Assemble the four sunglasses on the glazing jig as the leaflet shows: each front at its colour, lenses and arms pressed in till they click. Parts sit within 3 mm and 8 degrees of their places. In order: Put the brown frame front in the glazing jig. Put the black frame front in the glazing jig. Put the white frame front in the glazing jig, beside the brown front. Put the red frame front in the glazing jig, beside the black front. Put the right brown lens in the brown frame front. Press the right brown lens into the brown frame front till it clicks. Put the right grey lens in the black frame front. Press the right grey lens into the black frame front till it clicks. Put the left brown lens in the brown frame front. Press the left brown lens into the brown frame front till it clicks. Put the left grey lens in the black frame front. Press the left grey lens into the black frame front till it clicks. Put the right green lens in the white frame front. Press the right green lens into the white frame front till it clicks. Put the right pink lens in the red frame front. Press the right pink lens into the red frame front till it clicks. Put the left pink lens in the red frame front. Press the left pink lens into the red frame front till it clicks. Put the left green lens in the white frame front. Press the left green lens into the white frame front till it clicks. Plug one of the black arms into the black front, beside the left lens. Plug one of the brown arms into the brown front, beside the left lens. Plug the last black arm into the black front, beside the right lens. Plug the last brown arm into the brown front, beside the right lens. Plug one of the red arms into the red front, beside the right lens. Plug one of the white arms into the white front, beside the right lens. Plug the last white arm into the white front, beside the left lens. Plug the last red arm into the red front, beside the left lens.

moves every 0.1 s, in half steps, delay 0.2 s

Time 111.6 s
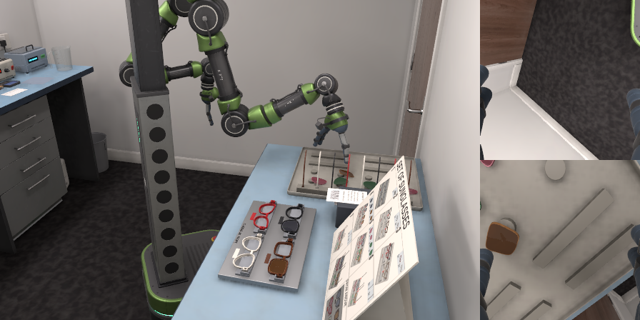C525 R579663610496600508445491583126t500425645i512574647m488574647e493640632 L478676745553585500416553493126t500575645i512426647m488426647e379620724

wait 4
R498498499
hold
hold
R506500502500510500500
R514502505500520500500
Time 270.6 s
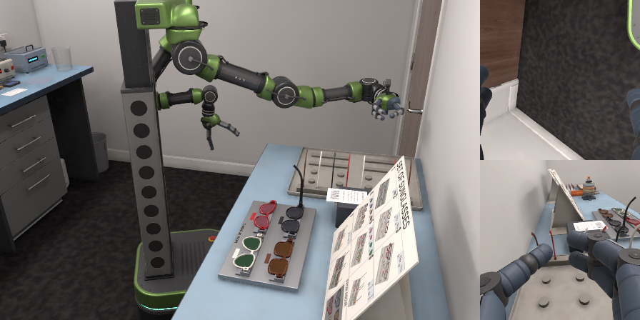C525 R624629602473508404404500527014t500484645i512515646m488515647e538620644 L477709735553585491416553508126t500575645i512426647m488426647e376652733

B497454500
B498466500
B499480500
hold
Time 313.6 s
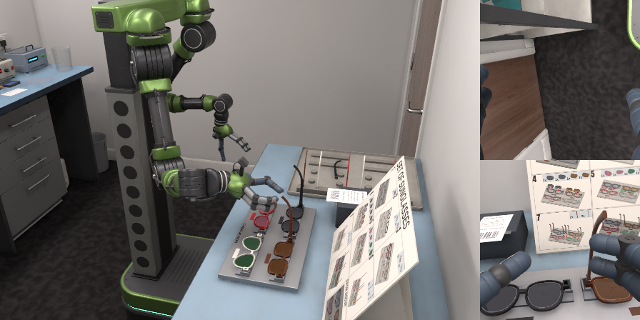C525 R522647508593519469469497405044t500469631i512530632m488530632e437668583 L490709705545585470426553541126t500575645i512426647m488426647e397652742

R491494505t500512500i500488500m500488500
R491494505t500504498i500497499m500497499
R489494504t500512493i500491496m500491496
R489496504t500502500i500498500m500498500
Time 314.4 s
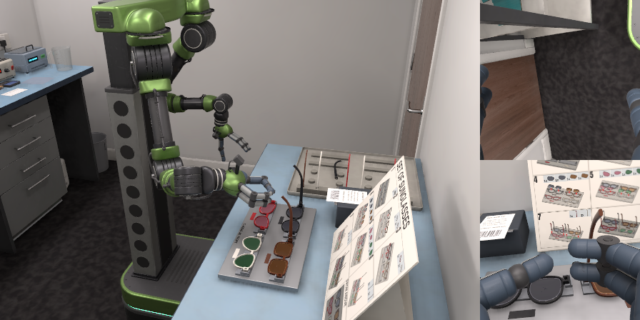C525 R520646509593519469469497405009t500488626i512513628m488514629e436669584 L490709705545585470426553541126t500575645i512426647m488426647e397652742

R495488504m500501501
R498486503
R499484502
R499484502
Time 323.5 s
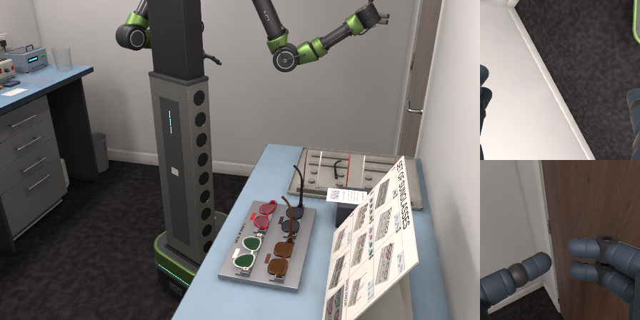C525 R645570743568519571572497431014t500484629i512515630m488515630e545599700 L455640801546585527431553451126t500575645i512426647m488426647e382583731

hold
hold
hold
hold
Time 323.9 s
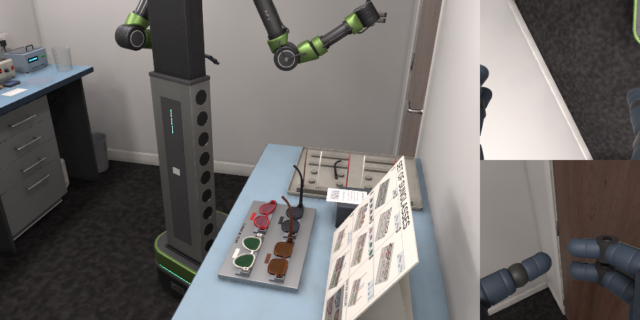C525 R645570745567519572573497432014t500484629i512515630m488515630e545599701 L454640800545584528432553450126t500575645i512426647m488426647e382583731

hold
hold
hold
hold
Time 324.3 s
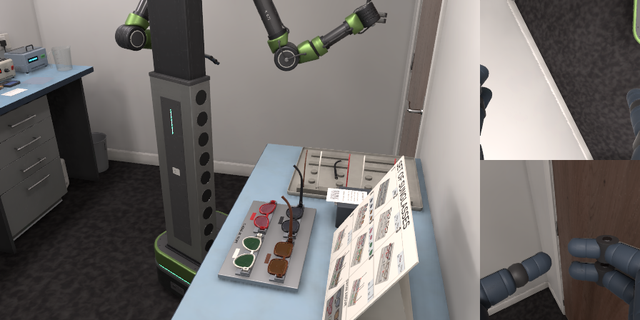C525 R645570746567519572573497432014t500484629i512515630m488515630e545599701 L454640801545585528432553450126t500575645i512426647m488426647e382583731

R487494487
R477490477
R467488467498502496500
R460492460496506489500
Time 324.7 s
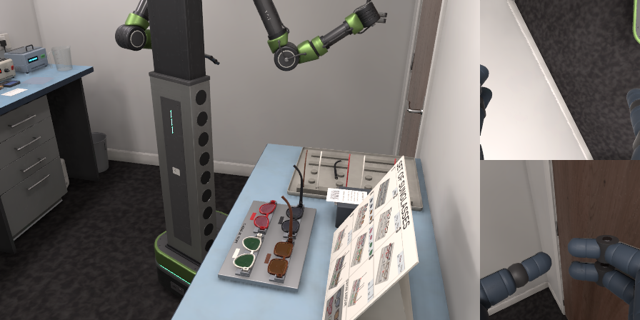C525 R645569745567519572573497432014t500484629i512515630m488515630e544599701 L454640801545585528432553450126t500575645i512426647m488426647e382583731

R455510440488516476500
R448532420479526461500
R440554398470534454500
R435570384461538452500
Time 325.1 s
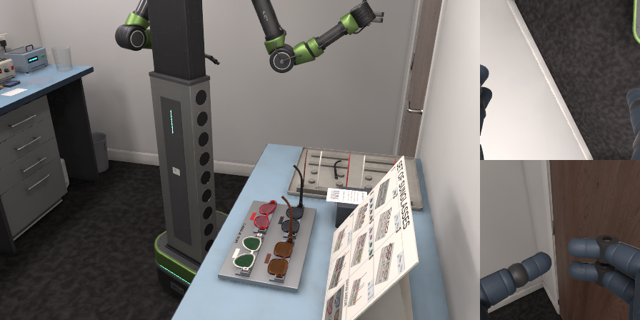C525 R639569737572516568569489429014t500484629i512515630m488515630e535602700 L455640801545585528432553450126t500575645i512426647m488426647e382583731

R432578375457538457500
R434584373454538462500
R435586372450536469500
R436590373447534477500
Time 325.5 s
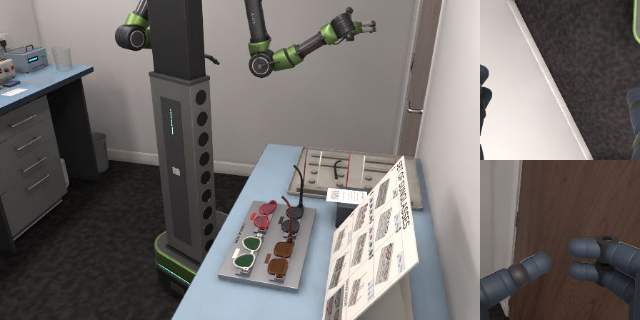C525 R630580718587507549547459422014t500484629i512515630m488515630e513606703 L454640801545585528432553450126t500575645i512426647m488426647e382583731

R439590372445534486500
R441592374445532493500
R442592372444532500500
R442592372444530507500
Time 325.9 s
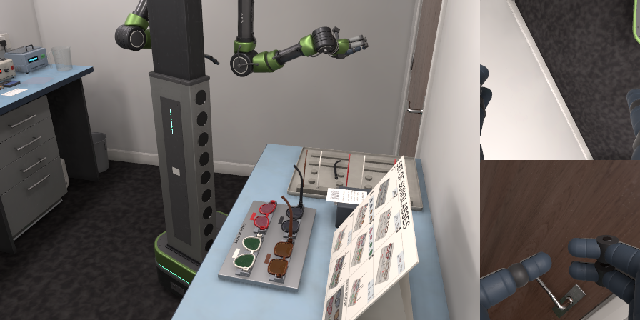C525 R620594697595506530526433431014t500484629i512515630m488515630e499605710 L454640801545584528432553450126t500575645i512426647m488426647e382583731

R442592372445528516500
R443592370445528523500
R445592372447526533500
R445592372450524539500
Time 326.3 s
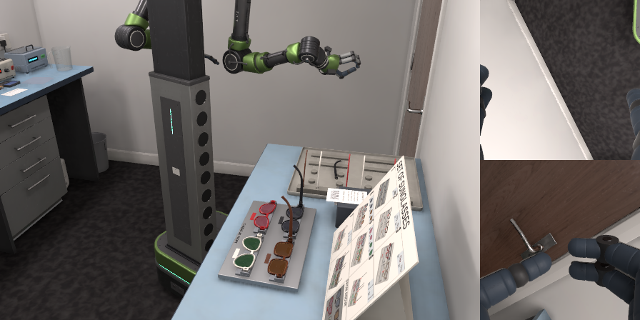C525 R611609676598516511520415451014t500484629i512515630m488515630e495604716 L454640801545584528432553450126t500575645i512426647m488426647e382583731

R448590371453522547500
R448590371457518553500
R449592370464516560500
R449592370470512565500
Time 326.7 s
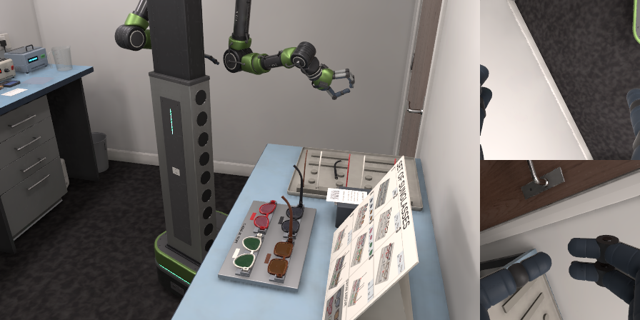C525 R602625656593537493533410472014t500484629i512515630m488515630e498605715 L454640801545584528432553450126t500575645i512426647m488426647e382583731

R452592369476510570500
R453592371484506576500
R454592369492502582500
R456594370503500585500
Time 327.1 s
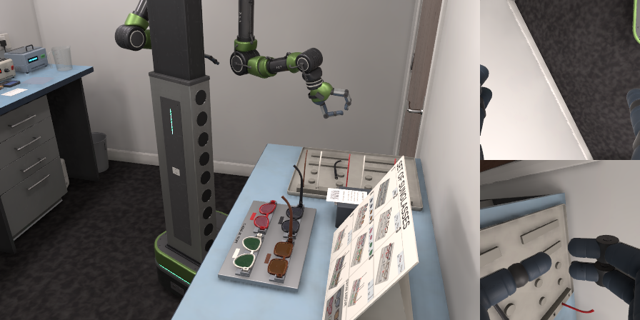C525 R593640635574564480562423484014t500484629i512515630m488515630e508606705 L454640801545584528432553450126t500575645i512426647m488426647e382583731

R460590375511496587500
R464586386520492586500
R471572407524490577500
R478558427527490566500
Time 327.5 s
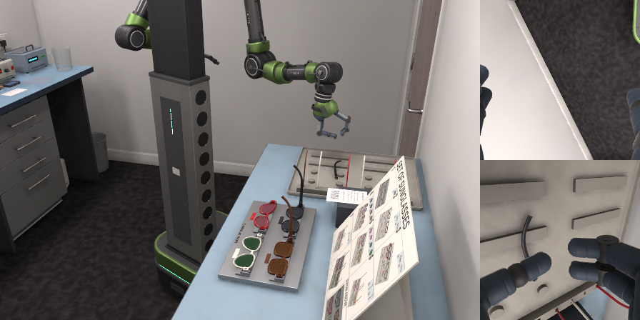C525 R585657615539590482589458485014t500484629i512515630m488515630e526602684 L454640801545584528432553450126t500575645i512426647m488426647e382583731

R485548448525492552500
R489542469518494536500
R493536487
R495524496
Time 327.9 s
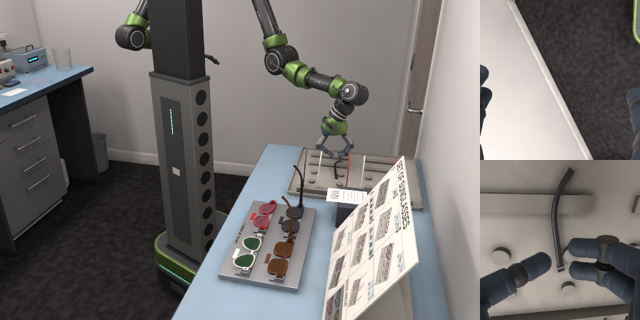C525 R581668603506600498599494486014t500484629i512515630m488515630e542590665 L454640800545584528432553450126t500575645i512426647m488426647e382583731

hold
hold
hold
hold
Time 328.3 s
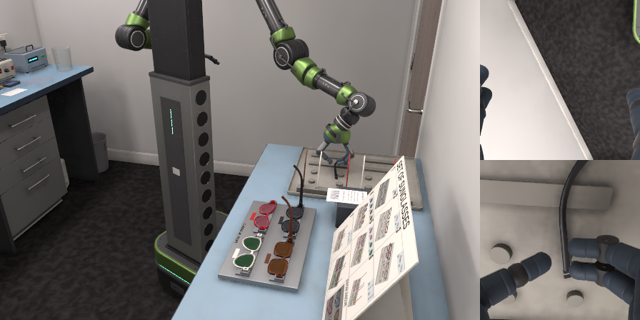C525 R580672602500600500599500488014t500484629i512515630m488515630e545587662 L454640800545584528432553450126t500575645i512426647m488426647e382583731

hold
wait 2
R500500503
hold
hold
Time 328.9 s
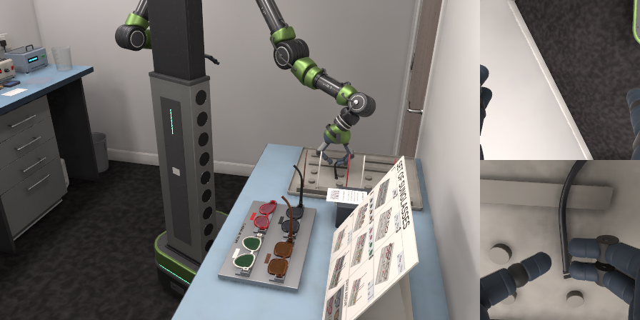C525 R580672602500600500599500487014t500484629i512515630m488515630e545587662 L454640800545584528432553450126t500575645i512426647m488426647e382583731

hold
R502504507
R504512511
R506520515500498500500
R508524516
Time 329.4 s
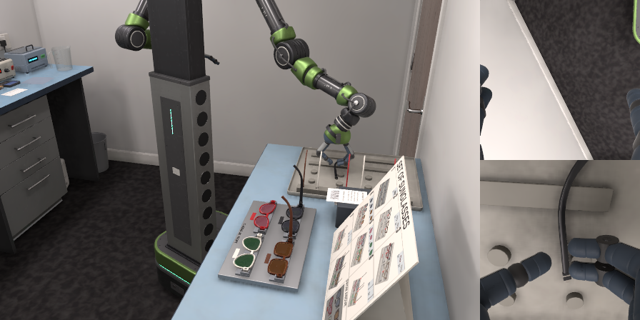C525 R581673602500600500599500487014t500484629i512515630m488515630e546587662 L454640800545584528432553450126t500575645i512426647m488426647e382583731

R505524514
R502520507
R499512504
R499506502
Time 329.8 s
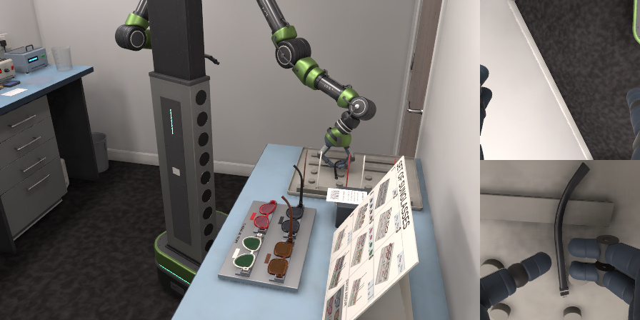C525 R582677604500600500599500488014t500484629i512515630m488515630e547586661 L454640800545584528432553450126t500575645i512426647m488426647e382583731

hold
hold
hold
hold
hold
